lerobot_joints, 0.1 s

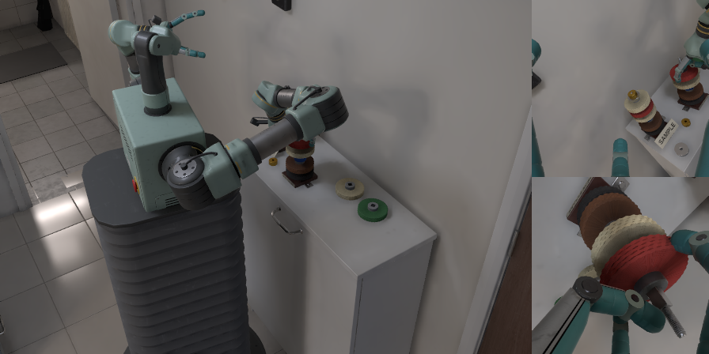R joints 106 -1 -108 111 -131 80 -106, 441 113 156, 40 15 -90, 84 33 43, 79, tips 0 28 101, 50 28 146, -48 29 146. L joints 13 49 90 142 -103 124 -117, 240 381 421, 88 -47 -7, -47 -88 1, 142, tips 0 82 147, 71 -41 147, -71 -41 147. Torso joints 455. Base. Camera -183 -1300 1307, 27 72 -64, 93 -37 -2
{"right_j1.pos": 106.4, "right_j2.pos": -1.0, "right_j3.pos": -108.3, "right_j4.pos": 111.0, "right_j5.pos": -130.8, "right_j6.pos": 80.3, "right_j7.pos": -106.2, "right_grip.pos": 55, "right_thumb_x.pos": 0.0, "right_thumb_y.pos": 28.2, "right_thumb_z.pos": 100.7, "right_index_x.pos": 50.0, "right_index_y.pos": 28.4, "right_index_z.pos": 146.1, "right_middle_x.pos": -48.4, "right_middle_y.pos": 28.5, "right_middle_z.pos": 146.3, "left_j1.pos": 13.3, "left_j2.pos": 48.9, "left_j3.pos": 89.5, "left_j4.pos": 142.0, "left_j5.pos": -102.7, "left_j6.pos": 124.3, "left_j7.pos": -117.3, "left_grip.pos": 100, "left_thumb_x.pos": 0.0, "left_thumb_y.pos": 82.0, "left_thumb_z.pos": 146.6, "left_index_x.pos": 71.1, "left_index_y.pos": -41.0, "left_index_z.pos": 146.5, "left_middle_x.pos": -71.1, "left_middle_y.pos": -41.0, "left_middle_z.pos": 146.5, "t1.pos": 454.7, "forward.pos": 0.0, "left.pos": 0.0, "turn_left.pos": 0.0}

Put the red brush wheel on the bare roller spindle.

{"right_j1.pos": 105.4, "right_j2.pos": -1.2, "right_j3.pos": -109.2, "right_j4.pos": 111.1, "right_j5.pos": -132.1, "right_j6.pos": 79.9, "right_j7.pos": -105.3, "right_grip.pos": 45, "right_thumb_x.pos": 0.0, "right_thumb_y.pos": 28.2, "right_thumb_z.pos": 100.7, "right_index_x.pos": 27.5, "right_index_y.pos": 26.2, "right_index_z.pos": 144.2, "right_middle_x.pos": -26.4, "right_middle_y.pos": 26.8, "right_middle_z.pos": 144.2, "left_j1.pos": 13.3, "left_j2.pos": 48.9, "left_j3.pos": 89.7, "left_j4.pos": 142.0, "left_j5.pos": -102.6, "left_j6.pos": 124.4, "left_j7.pos": -117.3, "left_grip.pos": 100, "left_thumb_x.pos": 0.0, "left_thumb_y.pos": 82.0, "left_thumb_z.pos": 146.6, "left_index_x.pos": 71.1, "left_index_y.pos": -41.1, "left_index_z.pos": 146.5, "left_middle_x.pos": -71.1, "left_middle_y.pos": -41.0, "left_middle_z.pos": 146.5, "t1.pos": 454.8, "forward.pos": 0.0, "left.pos": 0.0, "turn_left.pos": 0.0}
